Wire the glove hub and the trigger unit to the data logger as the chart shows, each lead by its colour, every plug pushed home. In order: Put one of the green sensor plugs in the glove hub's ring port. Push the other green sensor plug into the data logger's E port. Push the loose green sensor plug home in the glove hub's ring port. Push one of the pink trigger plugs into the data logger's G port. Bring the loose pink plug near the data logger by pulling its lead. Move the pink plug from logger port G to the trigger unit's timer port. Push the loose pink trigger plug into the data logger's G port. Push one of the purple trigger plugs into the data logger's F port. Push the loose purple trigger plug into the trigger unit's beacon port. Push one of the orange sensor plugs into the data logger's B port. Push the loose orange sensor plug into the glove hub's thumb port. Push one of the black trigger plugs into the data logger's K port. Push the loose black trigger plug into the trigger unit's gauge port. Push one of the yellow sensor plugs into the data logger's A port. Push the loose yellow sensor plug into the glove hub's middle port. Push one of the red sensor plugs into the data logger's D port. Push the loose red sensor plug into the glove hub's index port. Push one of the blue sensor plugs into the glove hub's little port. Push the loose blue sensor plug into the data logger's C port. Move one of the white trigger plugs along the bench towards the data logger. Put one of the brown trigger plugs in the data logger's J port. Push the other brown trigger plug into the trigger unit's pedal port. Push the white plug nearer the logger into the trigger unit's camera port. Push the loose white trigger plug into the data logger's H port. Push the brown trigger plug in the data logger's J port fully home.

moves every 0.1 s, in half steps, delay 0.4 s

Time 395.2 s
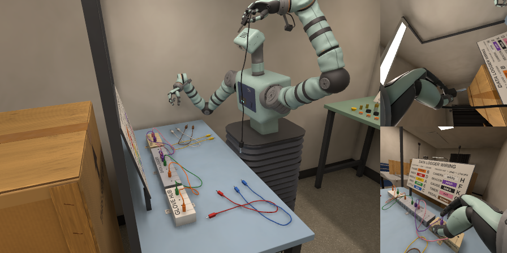C524 R475618610517577439416479450014t513521605i513558605m506536563e527649667 L550503485423543453563544436003t514472604i514450605m505462552e621554459

hold
hold
hold
hold
hold
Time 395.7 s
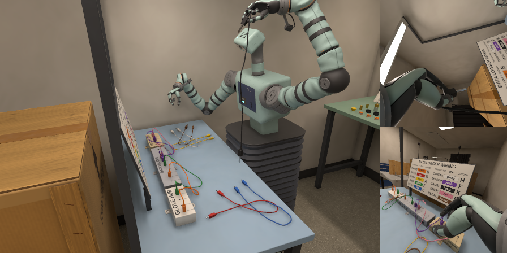C524 R475618610517577439416479450014t513521605i513558605m506536563e527649667 L550503485423543453563544436003t514472604i514450605m505462552e621554459

hold
hold
hold
hold
hold
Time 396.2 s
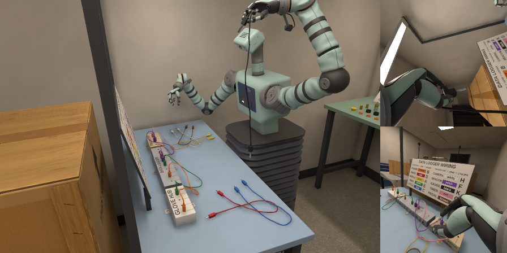C524 R475618610517577439416479450014t513521605i513558605m506536563e527649667 L550503485423543453563544436003t514472604i514450605m505462552e621554459

hold
hold
hold
hold
hold
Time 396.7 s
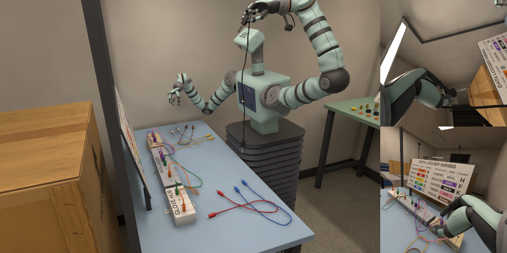C524 R475618610517577439416479450014t513521605i513558605m506536563e527649667 L550503485423543453563544436003t514472604i514450605m505462552e621554459

hold
hold
hold
hold
hold
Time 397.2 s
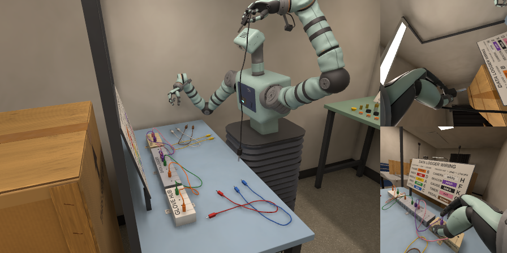C524 R475618610517577439416479450014t513521605i513558605m506536563e527649667 L550503485423543453563544436003t514472604i514450605m505462552e621554459

hold
hold
hold
hold
hold
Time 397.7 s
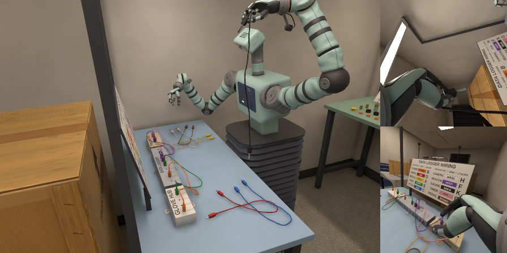C524 R475618610517577439416479450014t513521605i513558605m506536563e527649667 L550503485423543453563544436003t514472604i514450605m505462552e621554459

L497504510497508503500
L491510521496516506500
L484520535495524509500
L477528549493534514500
L471532555492540516500
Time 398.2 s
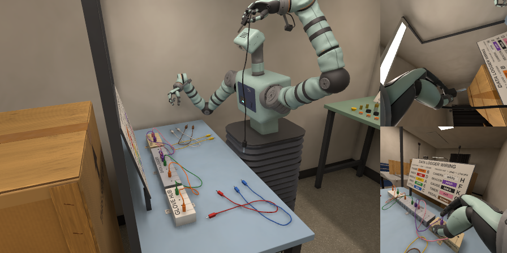C524 R475618611517577439416479450014t513521605i513558605m506536563e527649667 L549504486421542455561544434003t514472604i514450605m505462552e620555459

L469534556493542516500
L469534556496542517500
L469534556497542519500
L467534557499544518500e460542482
L466534555501544517500
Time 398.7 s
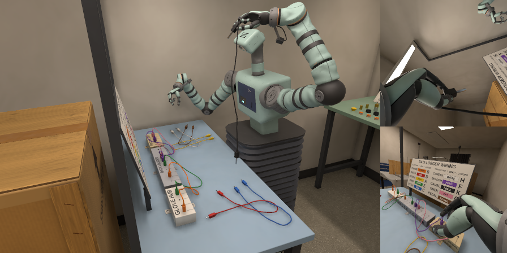C524 R475618610517577439416479450014t513521605i513558605m506536563e527649667 L541512499406529480532545416003t514472604i514450605m505462552e614565452

L466536553500540515500
L469538552498538512500
L474544547493534505500
L477548544486530497500
L480550541482526492500
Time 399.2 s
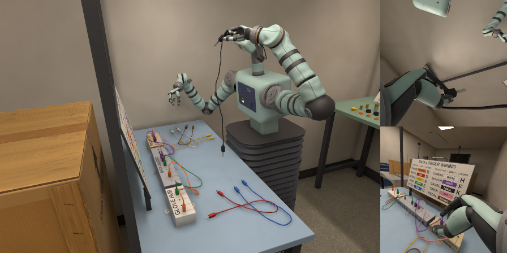C524 R475618610517577439416479450014t513521605i513558605m506536563e527649667 L532521515402513517490546412003t514472604i514450605m505462552e603576448

L482552540478522489500
L480554541477518490500
L480556545477512490500i503520491
L478560552478506488500
L476564557478500488500
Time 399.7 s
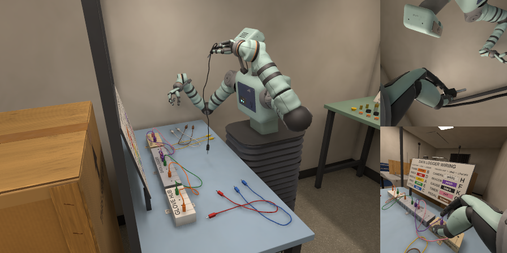C524 R475619610517577439416479450014t513521605i513558605m506536563e527649667 L525536528411520541467535412003t514472604i514450605m505462552e585584448

L475564560478496489500
L476564562480494489500
L476566562479494487500
L475566560479494487500
L474566558482492488500
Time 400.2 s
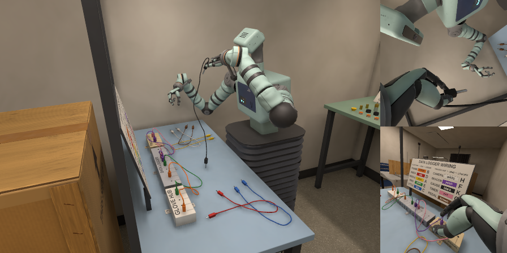C524 R475618611517577439416479450014t513521605i513558605m506536563e527649667 L517554543416537539466519408003t513471604i515450605m505462552e575579451

L471568555484488487500
L467576542489484489500
L463582530494480492500
L460586519498478494500t505477490i502521491
L458588513500476496500
